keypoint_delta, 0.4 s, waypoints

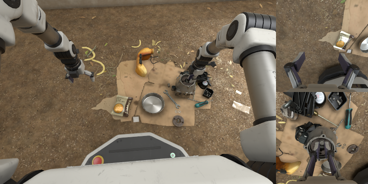R 333 749 516, 0 100 0, 23 0 -97, 13. L -288 629 422, 0 100 0, 100 0 8, 96. Camera 900, 0 87 49, 100 0 0

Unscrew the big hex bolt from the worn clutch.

R502500499493500491506500506 L500500500501500500501500500
